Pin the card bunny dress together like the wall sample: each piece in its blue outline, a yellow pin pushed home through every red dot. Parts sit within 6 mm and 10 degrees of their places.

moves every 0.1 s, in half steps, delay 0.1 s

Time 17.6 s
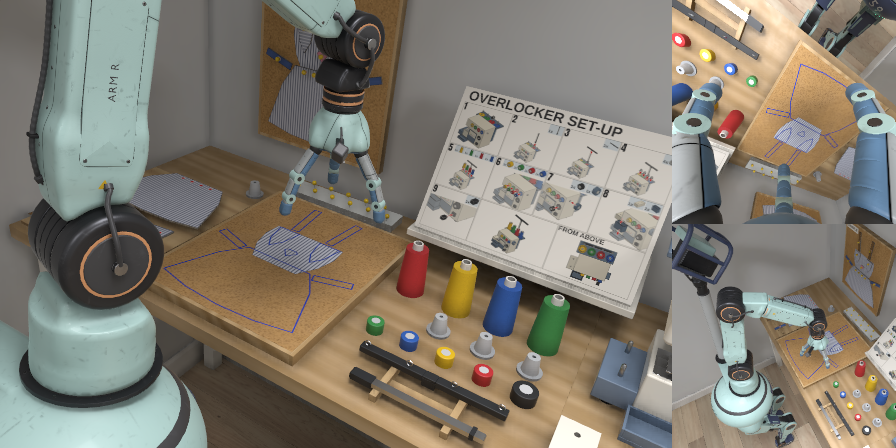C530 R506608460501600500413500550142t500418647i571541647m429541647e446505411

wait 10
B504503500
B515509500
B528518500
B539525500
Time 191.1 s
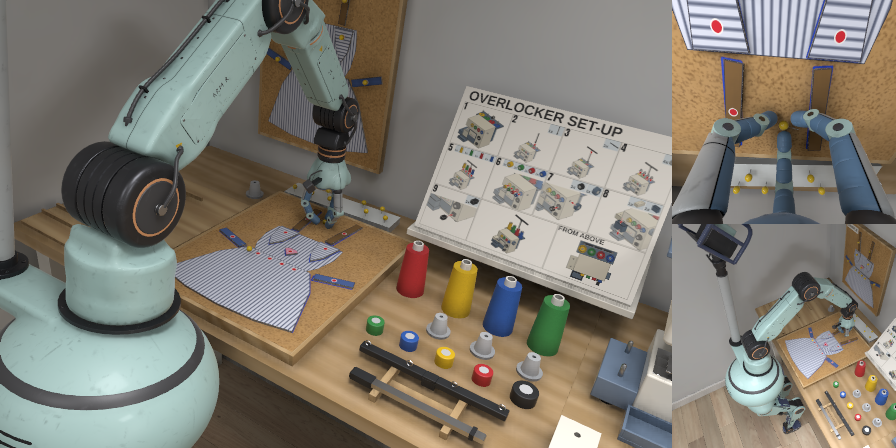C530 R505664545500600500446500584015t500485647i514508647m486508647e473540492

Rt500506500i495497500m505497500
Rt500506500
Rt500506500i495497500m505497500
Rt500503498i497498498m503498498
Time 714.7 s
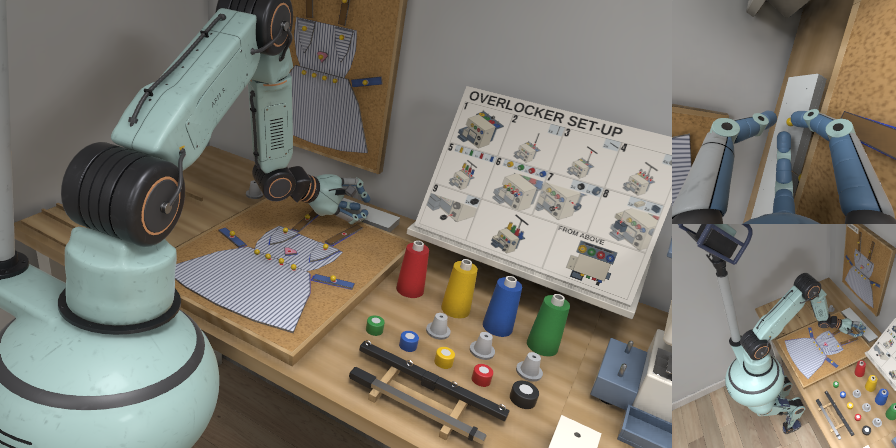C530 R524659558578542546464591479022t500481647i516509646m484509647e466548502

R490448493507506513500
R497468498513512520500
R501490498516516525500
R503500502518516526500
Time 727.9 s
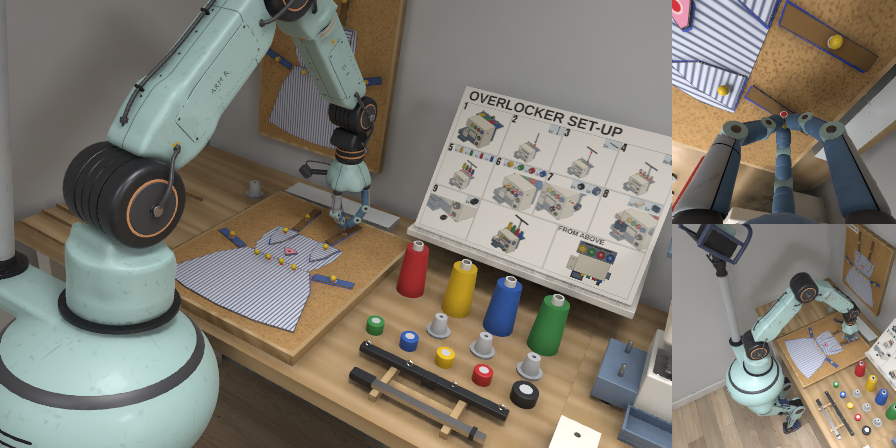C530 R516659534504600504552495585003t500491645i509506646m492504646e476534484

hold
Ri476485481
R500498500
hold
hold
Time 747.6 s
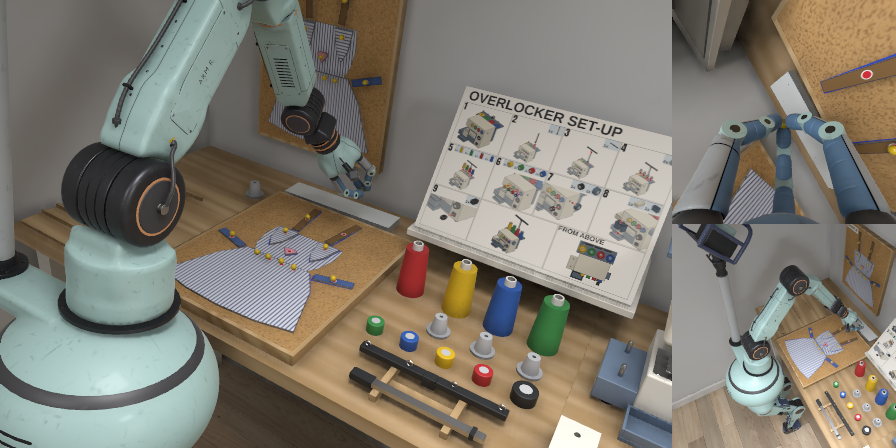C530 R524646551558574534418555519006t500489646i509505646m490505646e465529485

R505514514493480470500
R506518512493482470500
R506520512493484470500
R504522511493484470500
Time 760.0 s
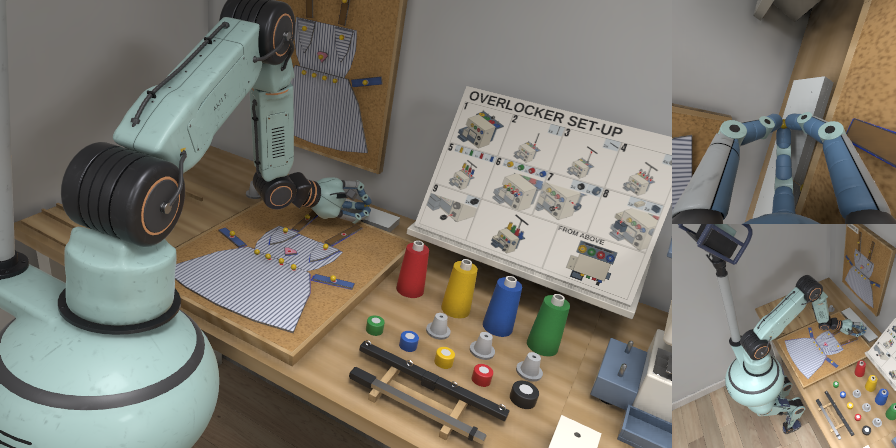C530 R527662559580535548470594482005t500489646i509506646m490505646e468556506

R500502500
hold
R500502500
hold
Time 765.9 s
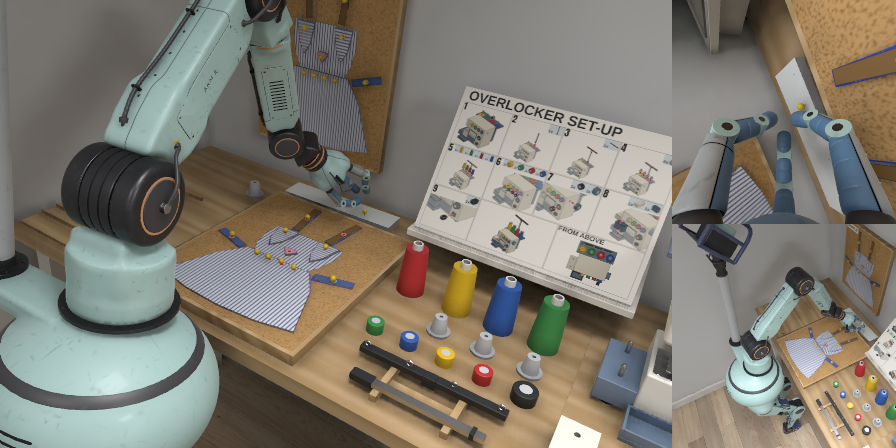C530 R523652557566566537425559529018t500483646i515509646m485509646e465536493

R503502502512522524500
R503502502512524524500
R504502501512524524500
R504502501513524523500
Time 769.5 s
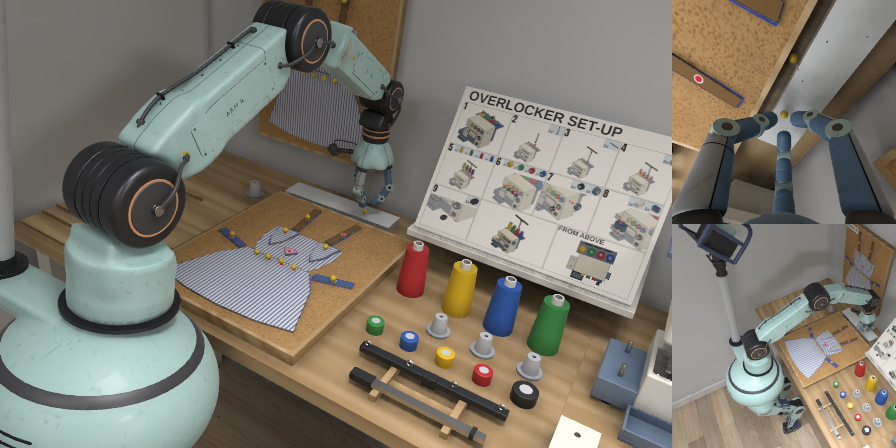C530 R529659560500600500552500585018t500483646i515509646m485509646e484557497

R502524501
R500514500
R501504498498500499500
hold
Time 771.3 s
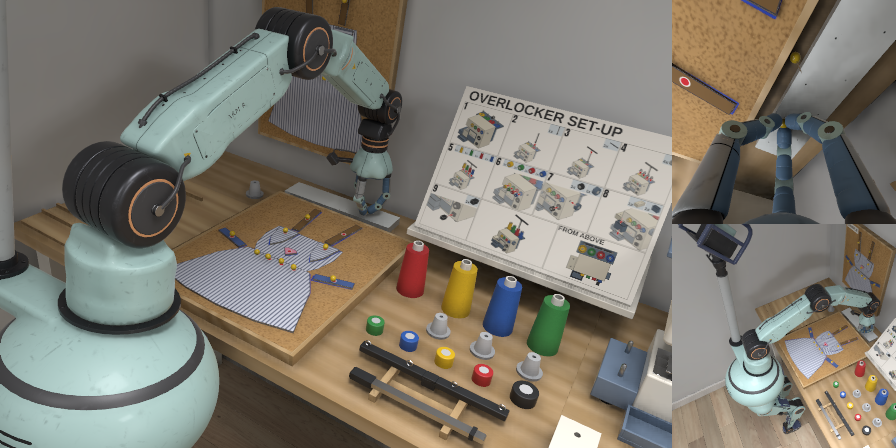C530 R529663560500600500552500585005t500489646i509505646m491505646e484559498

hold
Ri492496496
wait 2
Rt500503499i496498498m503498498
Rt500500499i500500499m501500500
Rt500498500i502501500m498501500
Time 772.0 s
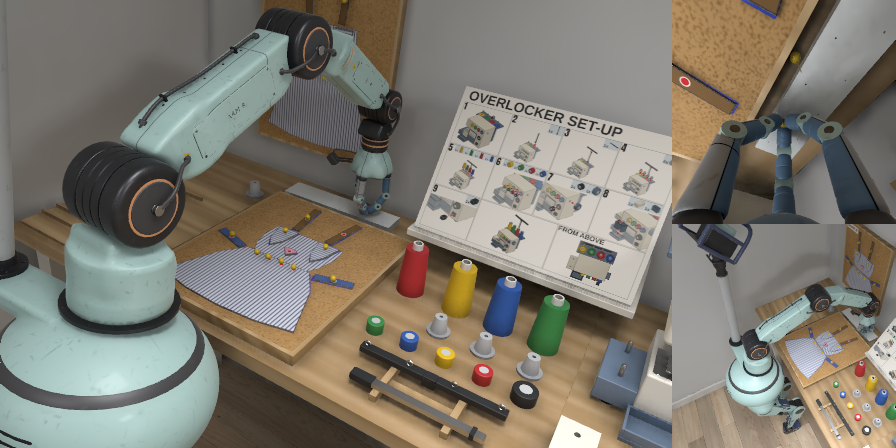C530 R529663560500600500552500585005t500489647i509505647m491505646e484559498

Rt500496500i504502500m496502500
Rt500496500
Ri503502500m496502500
hold
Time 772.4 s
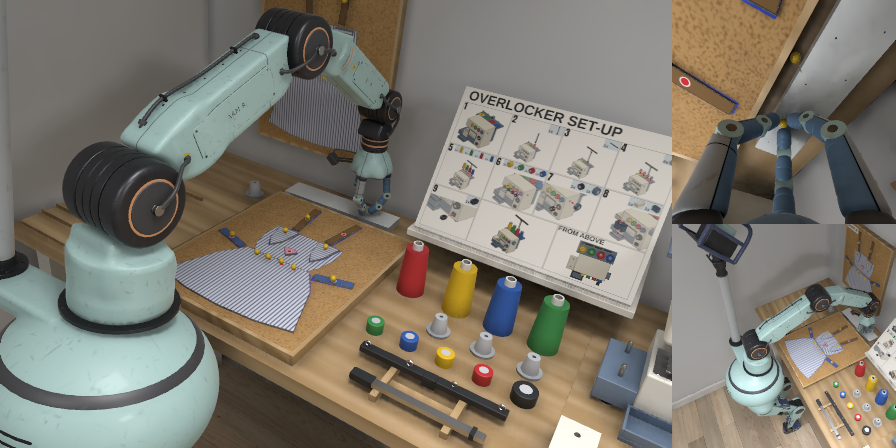C530 R529663560500600500552500585013t500485646i512507647m488507646e484559498

Ri502501500
Ri501501500
R499502502
hold
hold
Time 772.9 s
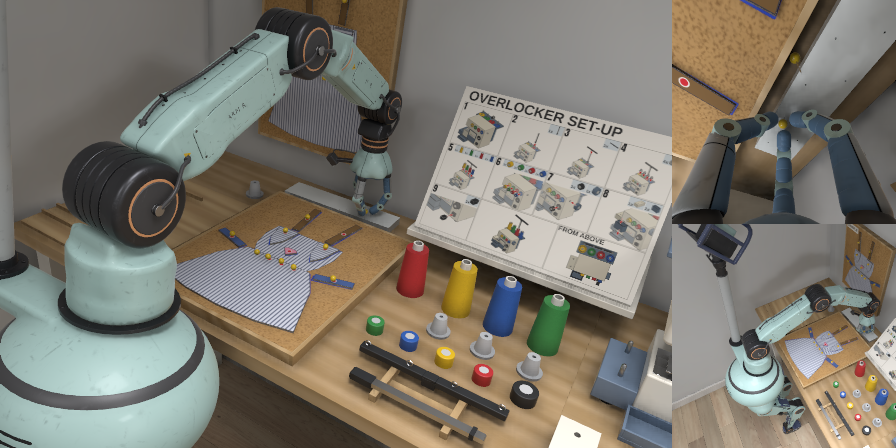C530 R529663560500600499552500585016t500484646i514508647m486508646e484559498

R502500501
hold
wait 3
R500498500
hold
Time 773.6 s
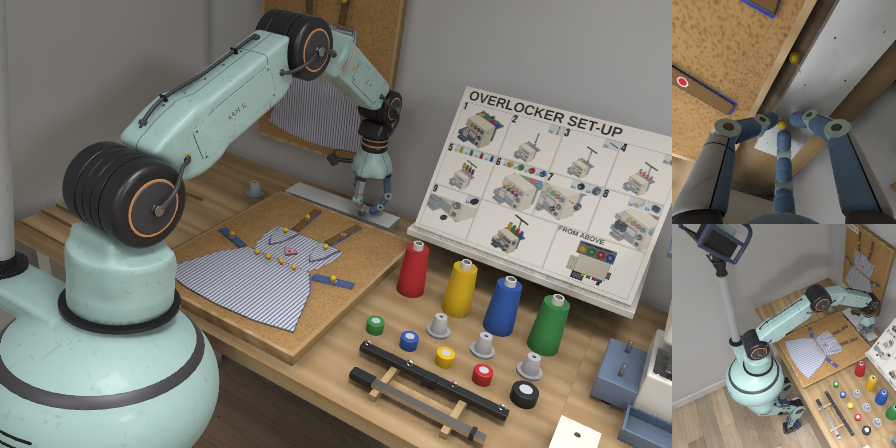C530 R529663560500600500552500585016t500484646i514508647m486508646e484559498

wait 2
Rt500504500i496498500m504498500
hold
Rt500504500i496497500m504498500
Rt500504500i495497500m504497500
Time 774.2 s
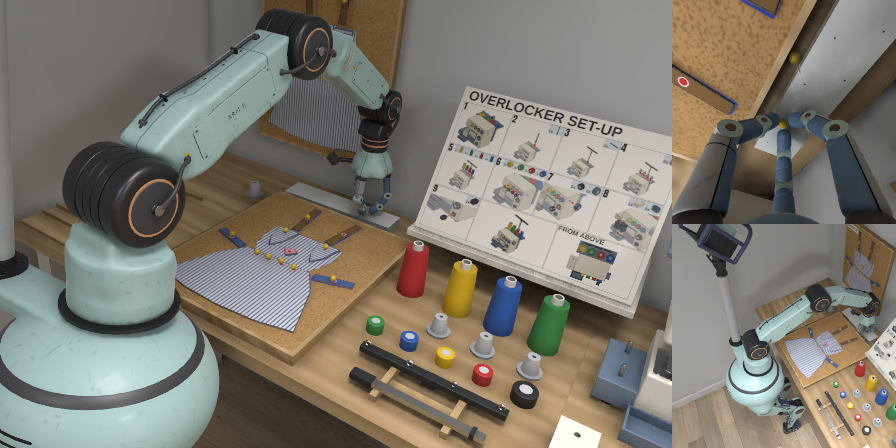C530 R529663560500600500552500585010t500487646i511507647m489507647e484559498

Rt500504500m504497500
Rt500501500i498499499m501499499
Rt500503498i495497496m506497496
Rt500505497i492495495m508496495
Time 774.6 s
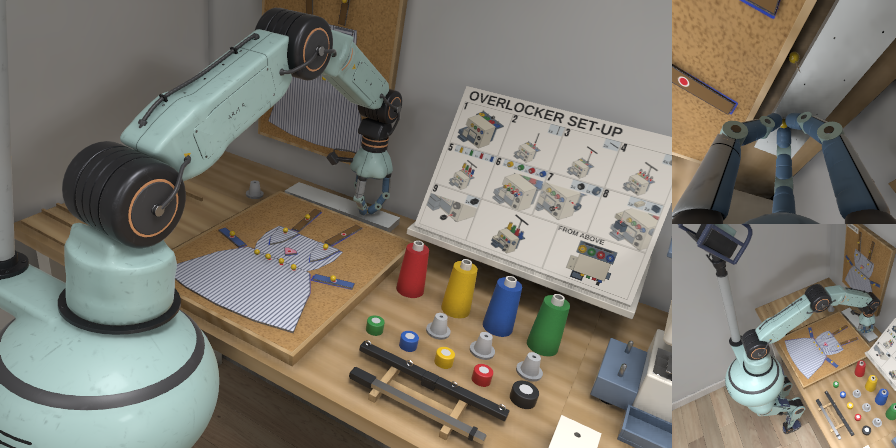C530 R529663560500600500552500585007t500488647i510506647m490506647e484559498

hold
Rt500507497m507495496
Rt500506497i497498498m505495497
Rt500504498i498499499
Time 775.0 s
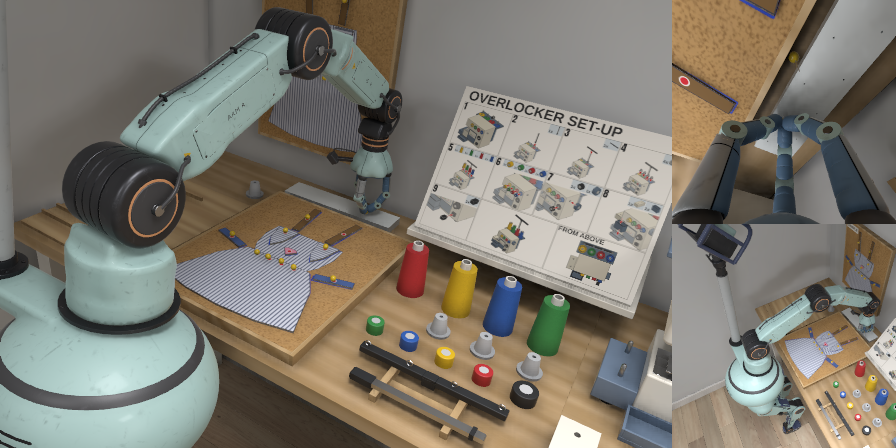C530 R529663560500600500552500585000t500491646i506503645m493505645e484559498

hold
hold
R500500500
Rm503495498
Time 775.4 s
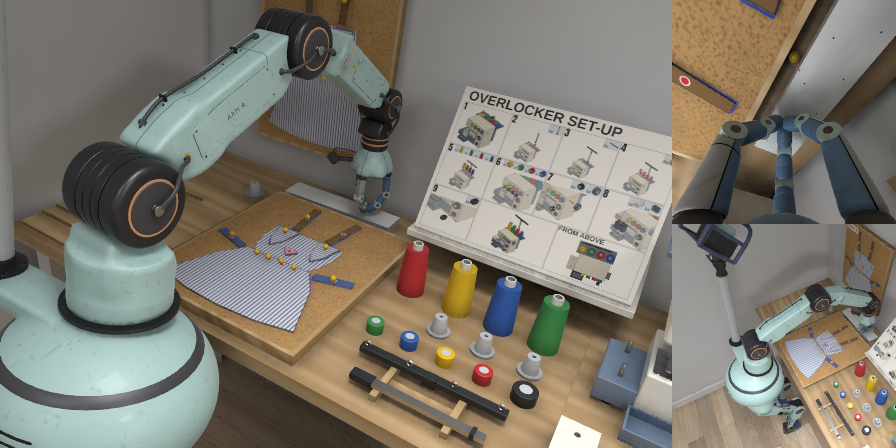C530 R529663560500600500552500585000t500491645i506503645m493505645e484559498

Ri495498498m505497498
hold
R500500500
hold
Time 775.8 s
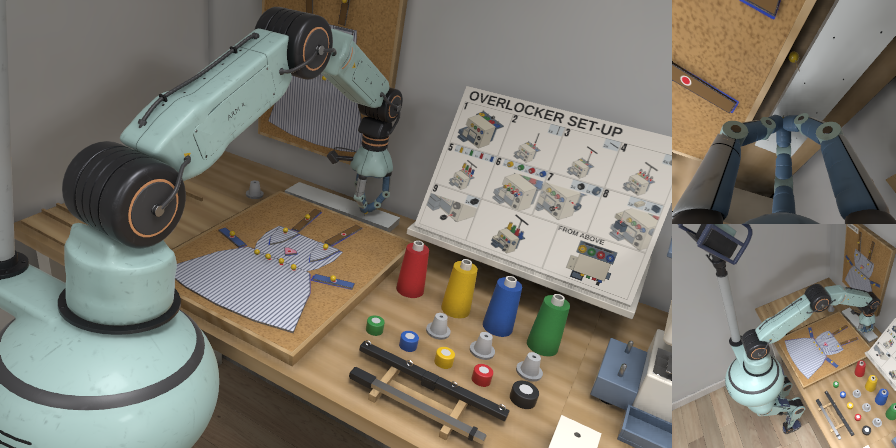C530 R529662560500600500552500585000t500491645i506503645m493504645e484559498

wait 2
Rt500501500i498500499m502499499
Rt500499501i501501501m499501501
Rt500493501i508505501m493504501
Rm493504501
Ri506504501
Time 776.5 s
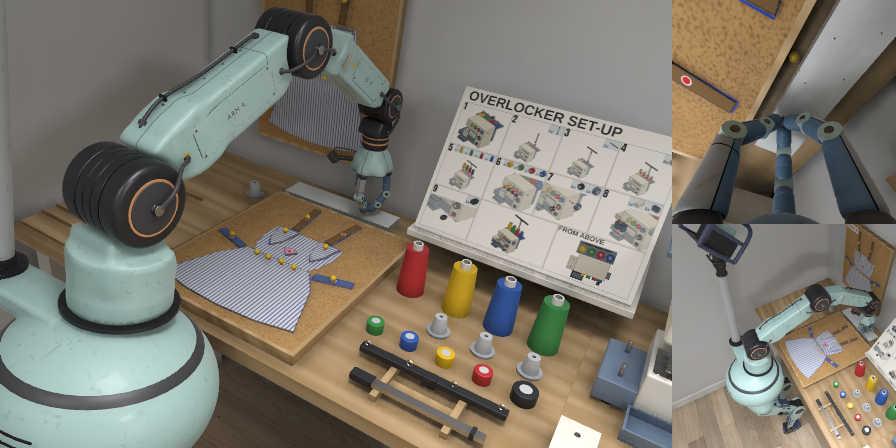C530 R529662560500600499552500585010t500486646i511506646m489506646e484559498

hold
hold
R498504499
R500508497
hold
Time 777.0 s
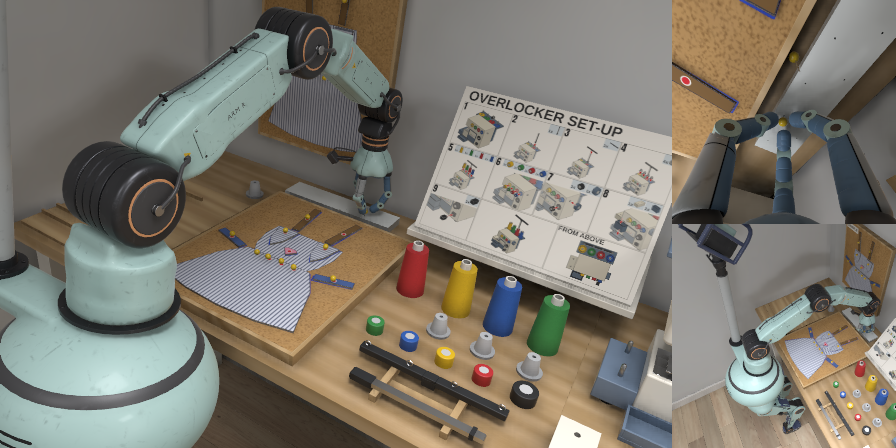C530 R529663560500600500552500585016t500484646i514508647m486508647e484559498

hold
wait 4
Rt500504500i496498500m504497500
hold
Rt500504500i495498500m505497500
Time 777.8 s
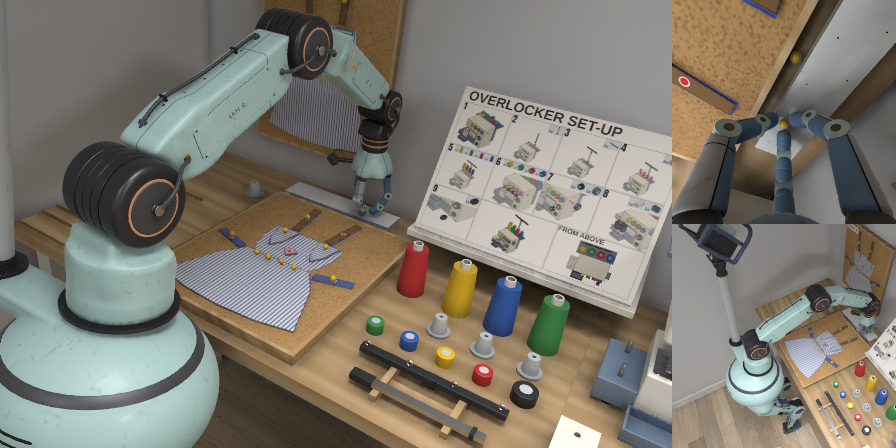C530 R529663560500600500552500585012t500486646i512507647m488507647e484559498

Rt500504500i495497500m505498500
Rt500505500i499500500m501500500
Rt500502498i496497497m505498497
Rt500505496i492495494m509495494
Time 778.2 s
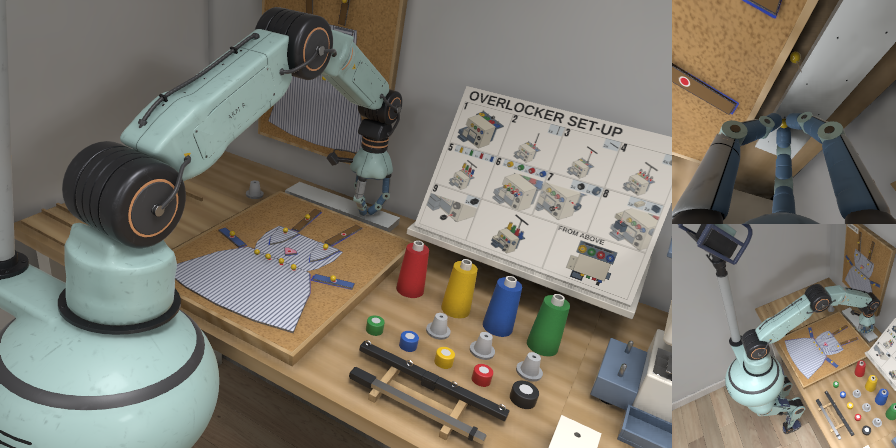C530 R529663560500600500552500585007t500489647i510506648m490506648e484559498

Rt500504497
Ri492496496m507495496
Rm507496496
Ri493497497
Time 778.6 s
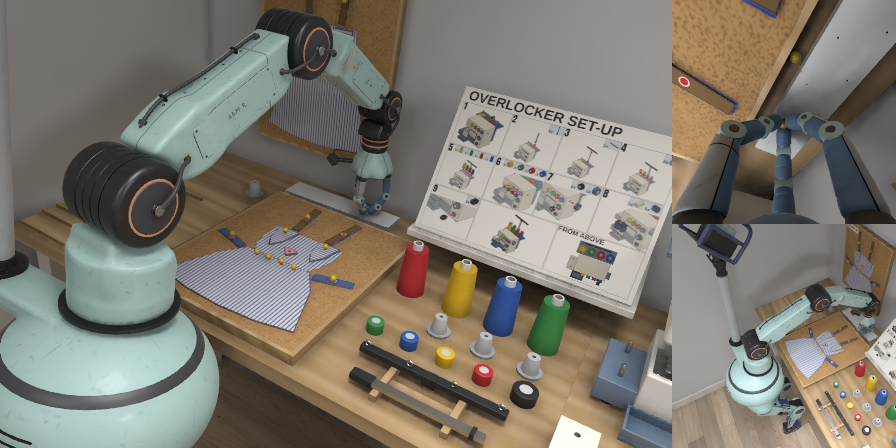C530 R529663560500600500552500585005t500489646i509505646m491505646e484559498

hold
hold
R500498500
R500494500
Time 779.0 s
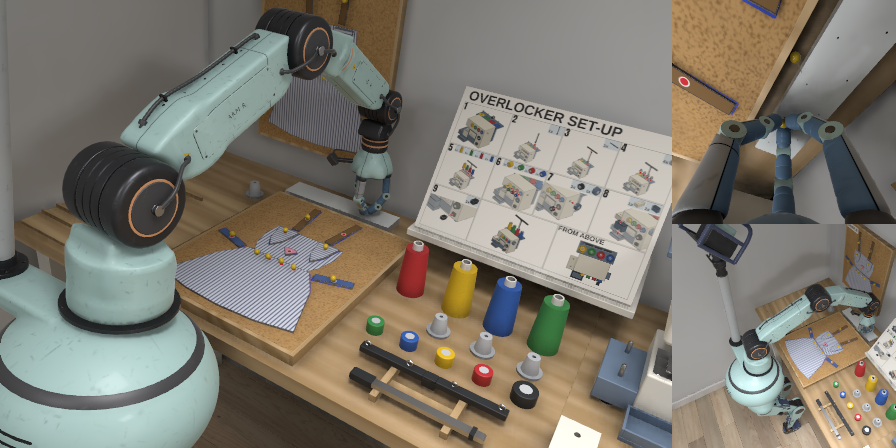C530 R529663560500600500552500585006t500489646i509505646m491505646e484559498

R500486500
R500480500
R500476500
R499476502
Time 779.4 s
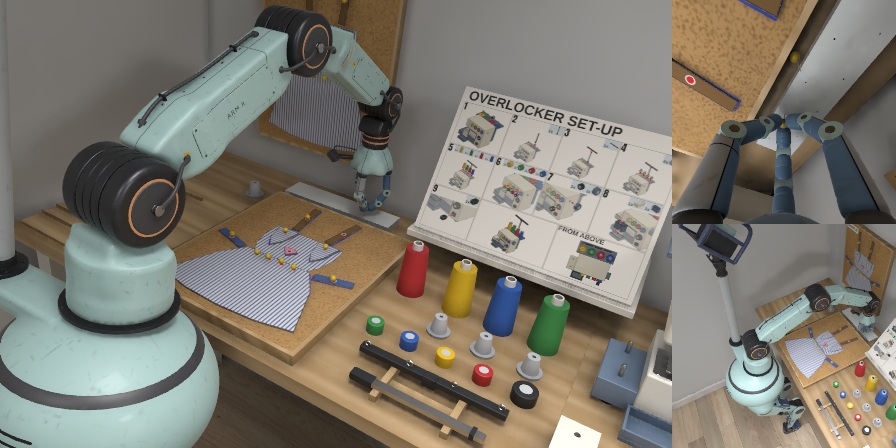C530 R529660560500600499552500585005t500489646i509505646m491505646e483557497

R499482502
R500490500
hold
hold
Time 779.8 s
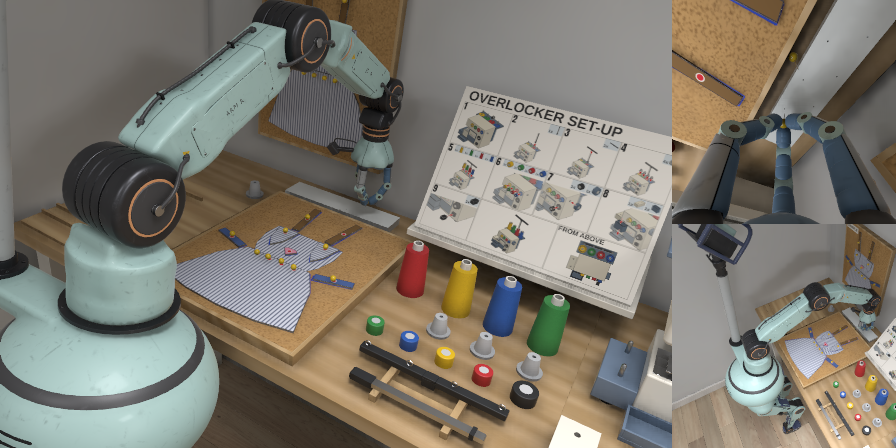C530 R529657560500600500552500585005t500489646i509505646m491505646e483555497

hold
R492490484
R481480465
R471484442500500497500
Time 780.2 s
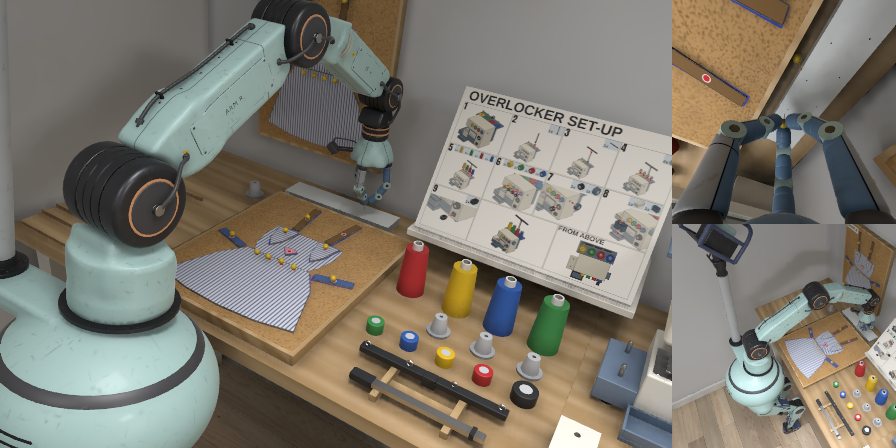C530 R527655556500600500552500585005t500489646i509505646m491505646e482551495

R462496425499500494500
R458500417
R458500420498500496500
R468502437
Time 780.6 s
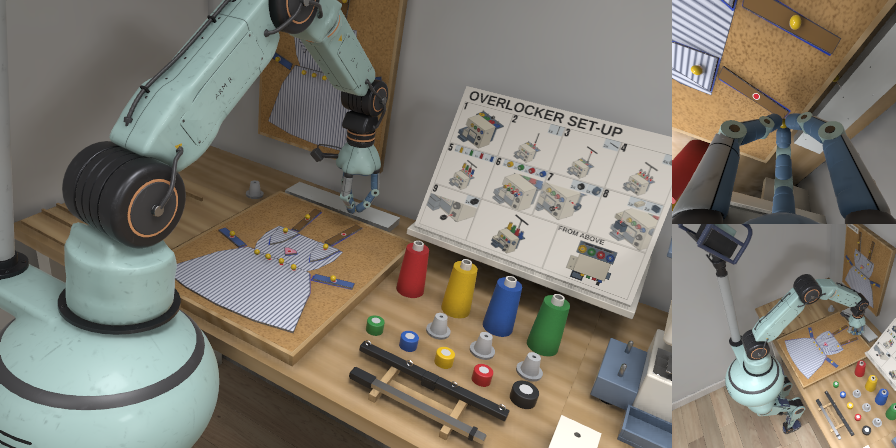C530 R519654539504600500552498585005t500489646i509505646m491505646e476536486

R477502457498500499500
R489500479
R498500493
hold
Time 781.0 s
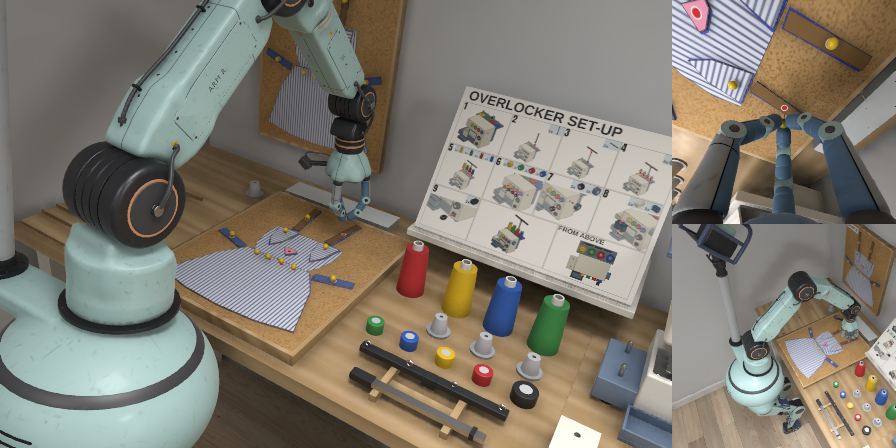C530 R516654534505600499552498586005t500489646i509505646m491505646e474532483

hold
hold
R502506501
R502514501
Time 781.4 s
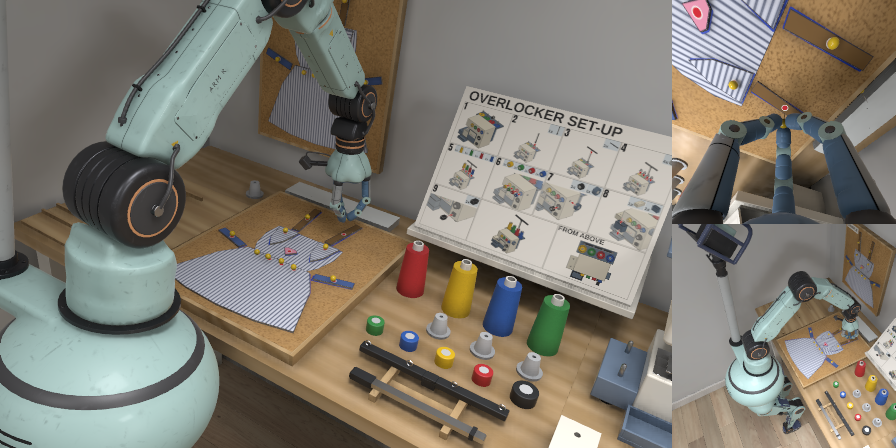C530 R516655534505600499552498586005t500489646i509505646m491505646e474533484

R502516501
R500514500i493496496m506496497
R500512500
hold
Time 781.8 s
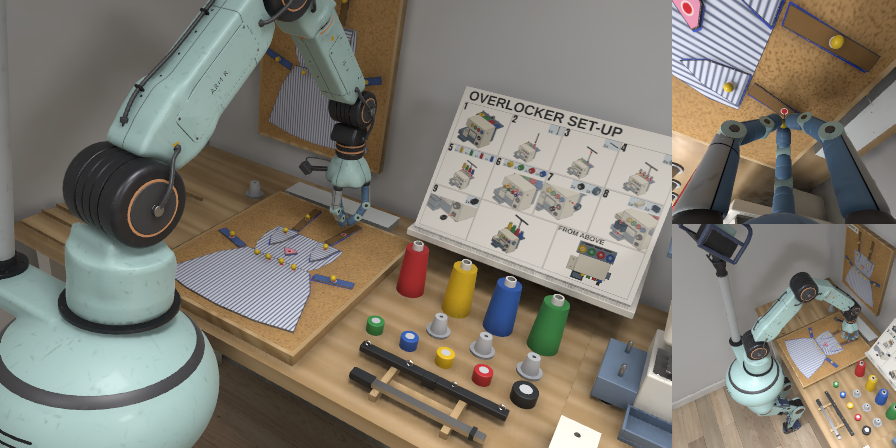C530 R516658534505600499552499585006t500489646i509505646m490505647e475535485

R500502500
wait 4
R500502500
hold
hold
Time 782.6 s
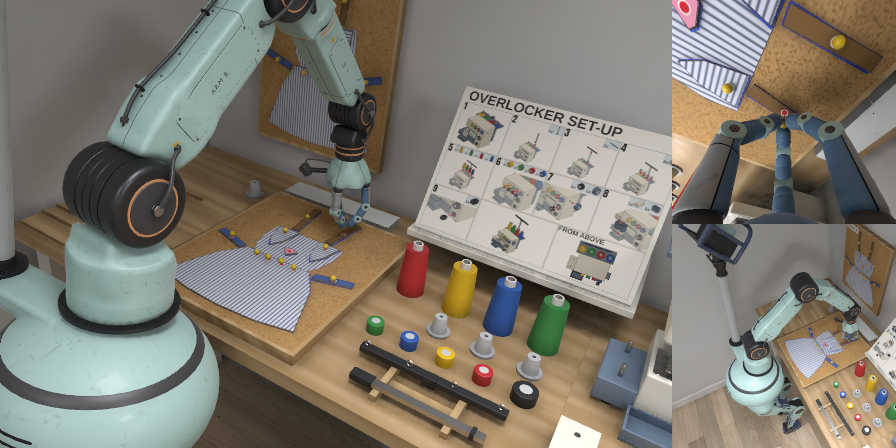C530 R516659534505600499552498586006t500489646i509505646m490505647e475535485

hold
R500502500
hold
hold
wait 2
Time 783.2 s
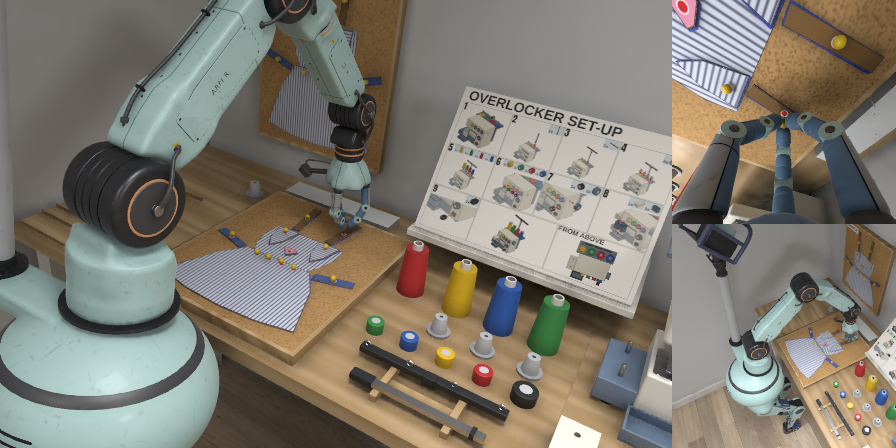C530 R516659534505600499552498586005t500489646i509505646m491504646e476535485

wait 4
Rt500508496i490494494m510494494
Rt500516491i480489486m520488486
Rt500525484i470483475m530482474
Rt500526483i469482473m532482472
Rt500525483
Rt500521485
Rt500517488i476486479m525487479
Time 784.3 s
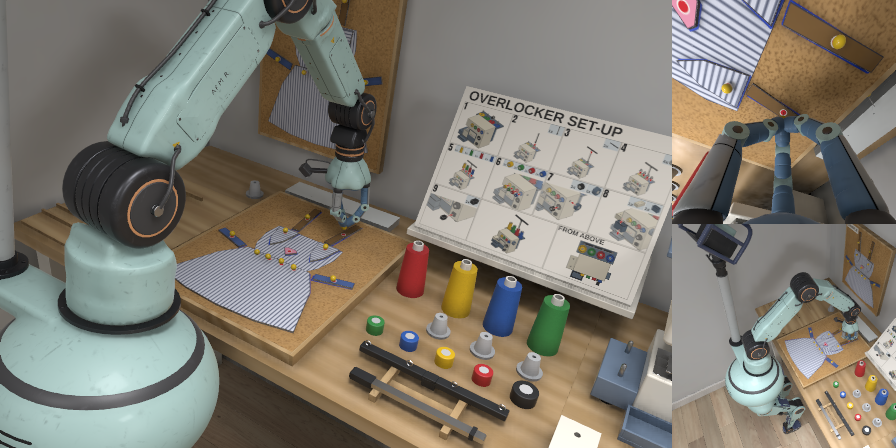C530 R516659534505600499552498586000t500494644i505503644m494502644e475535485

R500502500t500514491i480488484m521490484
Rt500499503i504502503m497503503
R500504500m497503502
R500508500
R500510500t500503498i494496496m507496496
R500512500499500502500i493495496
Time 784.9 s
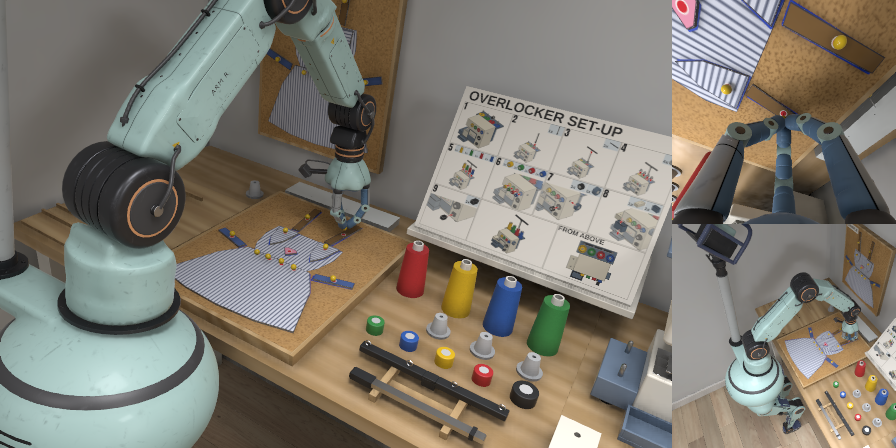C530 R516659534505600499552498586001t500494646i507505646m492505646e476535485

Rt500502498
R500506500
R500500500
hold
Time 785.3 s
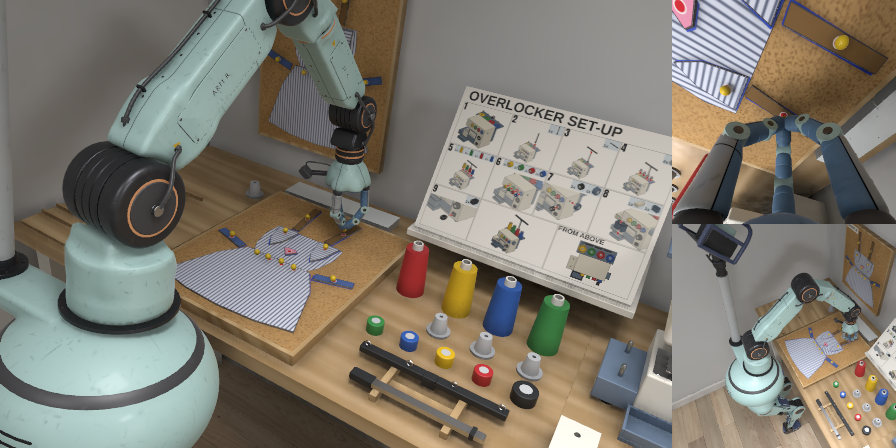C530 R516660534504600498552499586000t500493645i506504646m494503645e476536486

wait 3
R500504500
R500506500
R500508500t500499501i499499500m500501500
R500512500t500502499i494496497m505498498
R500512500500500503500
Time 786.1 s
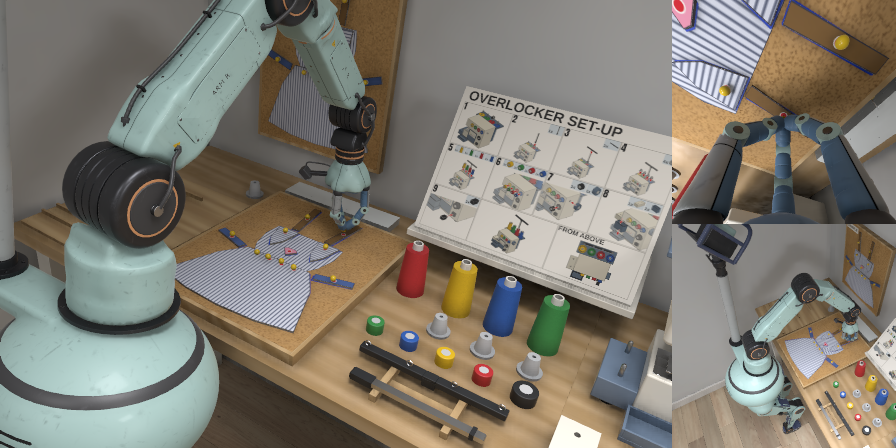C530 R516661534504600499552499586000t500493645i507504646m494502645e476536486

R500512500t500503498
R498514499t500503499
R498514499m505498497
R498512499
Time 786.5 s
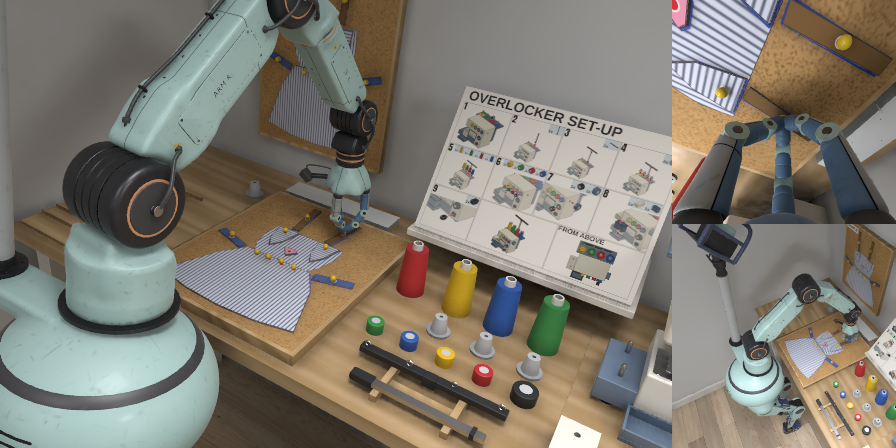C530 R516662534503600499552499586000t500493645i506504646m494502645e477537486

R498514499500500503500
hold
R498516499
hold
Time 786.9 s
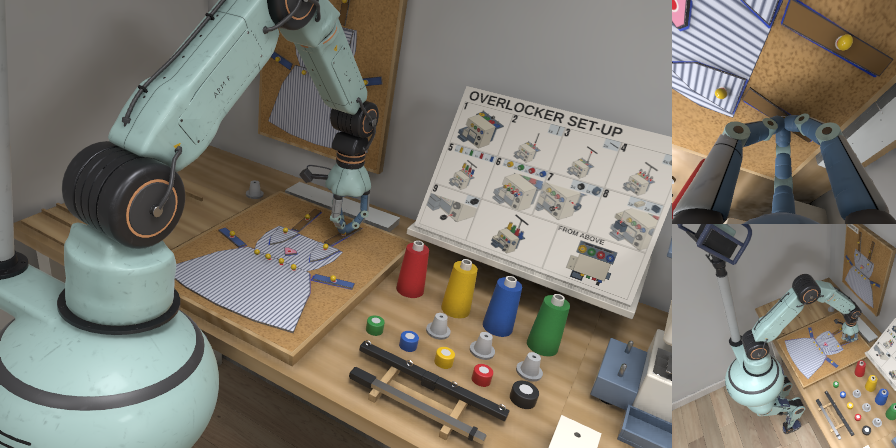C530 R516662534503600500552499586000t500493645i506504646m493503645e477537486

hold
R498518499
hold
R498520499
R498522499
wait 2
R498508499t500501500i497498499m503499499
R499496502500500500500t500499500i500499500m500499500
R500478510500502500500t500498500i502501500m498501500
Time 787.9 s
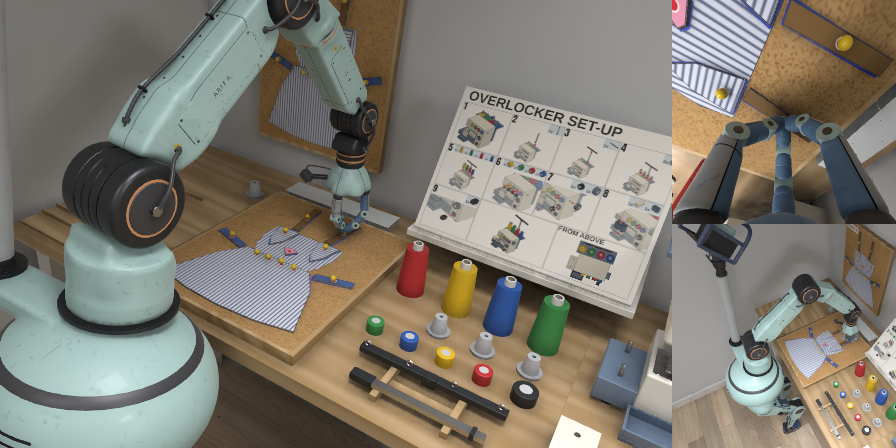C530 R516662534503600499552499586000t500493645i507504646m493503645e477537486

R498464519500510497500t500496500i504503500m496503500
R497470530498530493500t500483501i515509500m485510501
R498486539494550488500t500473501i525514500m475515501
R498498542495560484500t500470501i527515500m473516501
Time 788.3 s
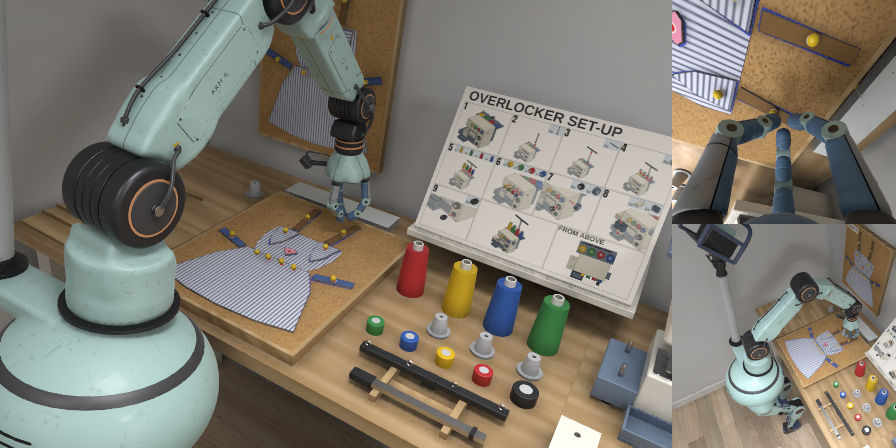C530 R516656540507600496569498572027t500477646i518511646m482510646e474537488

R496504538498562483500t500479500i520511500
R496504535499562482500
R496506535500562480500m496503500
R496506538503562477500
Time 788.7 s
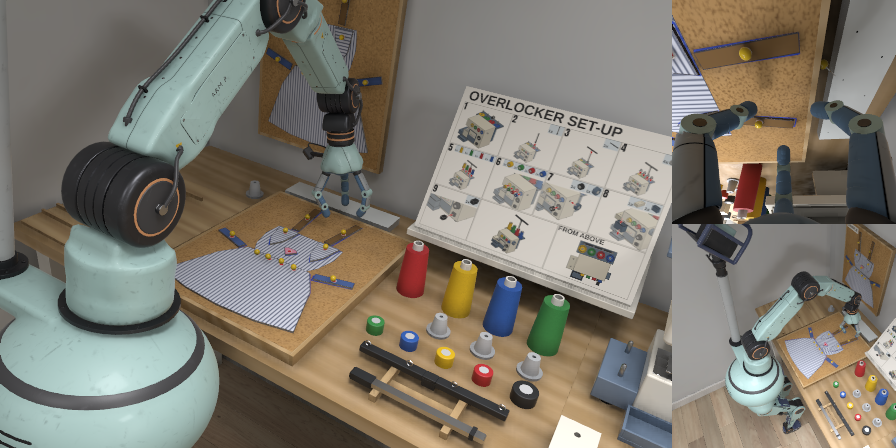C530 R515657548517598490593487534070t500457646i537522646m463521646e471542494

R496506535506562476500
R496506535507560478500
R496506535508560476500
R496506535510560475500
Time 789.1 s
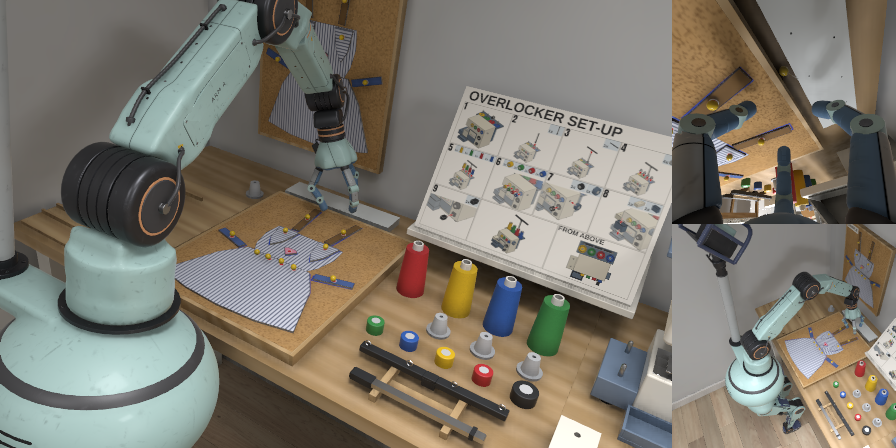C530 R515658555528595484595470488071t500457646i538522646m462522646e469548501

R496506535510556475500
R498504529509546479500
R499504522507532485500
R500502510505516491500
